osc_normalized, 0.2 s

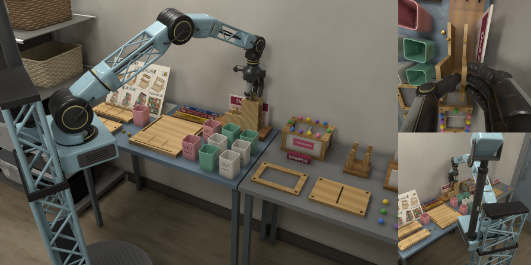R 942 42 206, 2 1 -100, 88 48 2, 7, tips 0 -18 176, 30 13 178, 0 12 178, -30 12 178. Base. Camera -137 -1249 1020, 43 74 -52, 85 -52 -3

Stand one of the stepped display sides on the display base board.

[0.000, 0.000, 0.000, 0.000, 0.000, 0.000, 1.00, 0.000, 0.025, -0.009, 0.000, -0.006, -0.003, 0.000, 0.009, -0.002, 0.000, 0.002, -0.004, 0.000, 0.000, 0.000]
